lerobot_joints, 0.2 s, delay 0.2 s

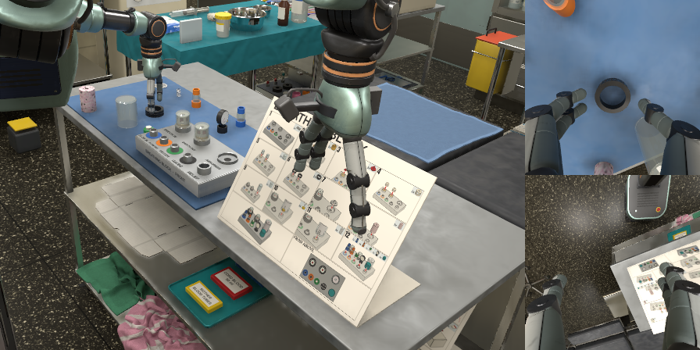R joints -14 129 120 119 -59 -63, 410 -384 364, 0 0 -100, 0 100 0, 126, tips 0 -75 146, 12 74 147, -12 74 147. L joints 4 55 57 58 -75 44, 369 661 44, 0 0 -100, -31 -95 0, 73, tips 0 46 145, 12 -44 146, -12 -45 147. Torso joints 861. Base. Camera 99 -913 736, 32 80 -51, 94 -34 6
{"right_j1.pos": -13.9, "right_j2.pos": 129.1, "right_j3.pos": 120.0, "right_j4.pos": 118.6, "right_j5.pos": -59.1, "right_j6.pos": -63.1, "right_grip.pos": 100, "right_thumb_x.pos": 0.0, "right_thumb_y.pos": -74.9, "right_thumb_z.pos": 145.6, "right_index_x.pos": 11.5, "right_index_y.pos": 73.6, "right_index_z.pos": 146.7, "right_middle_x.pos": -11.5, "right_middle_y.pos": 73.6, "right_middle_z.pos": 146.7, "left_j1.pos": 3.5, "left_j2.pos": 54.7, "left_j3.pos": 57.0, "left_j4.pos": 57.6, "left_j5.pos": -74.6, "left_j6.pos": 44.4, "left_grip.pos": 58, "left_thumb_x.pos": 0.0, "left_thumb_y.pos": 45.6, "left_thumb_z.pos": 145.4, "left_index_x.pos": 11.5, "left_index_y.pos": -44.2, "left_index_z.pos": 146.4, "left_middle_x.pos": -11.5, "left_middle_y.pos": -44.6, "left_middle_z.pos": 146.7, "t1.pos": 861.0, "forward.pos": 0.0, "left.pos": 0.0, "turn_left.pos": 0.0}

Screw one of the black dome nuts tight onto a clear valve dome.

{"right_j1.pos": -14.0, "right_j2.pos": 129.2, "right_j3.pos": 120.0, "right_j4.pos": 118.6, "right_j5.pos": -59.0, "right_j6.pos": -63.2, "right_grip.pos": 100, "right_thumb_x.pos": 0.0, "right_thumb_y.pos": -74.9, "right_thumb_z.pos": 145.6, "right_index_x.pos": 11.5, "right_index_y.pos": 73.6, "right_index_z.pos": 146.8, "right_middle_x.pos": -11.5, "right_middle_y.pos": 73.6, "right_middle_z.pos": 146.8, "left_j1.pos": 4.8, "left_j2.pos": 53.2, "left_j3.pos": 54.6, "left_j4.pos": 56.1, "left_j5.pos": -73.7, "left_j6.pos": 43.0, "left_grip.pos": 50, "left_thumb_x.pos": 0.0, "left_thumb_y.pos": 40.6, "left_thumb_z.pos": 145.4, "left_index_x.pos": 11.5, "left_index_y.pos": -39.2, "left_index_z.pos": 146.4, "left_middle_x.pos": -11.5, "left_middle_y.pos": -39.6, "left_middle_z.pos": 146.7, "t1.pos": 861.0, "forward.pos": 0.1, "left.pos": 0.0, "turn_left.pos": 0.0}
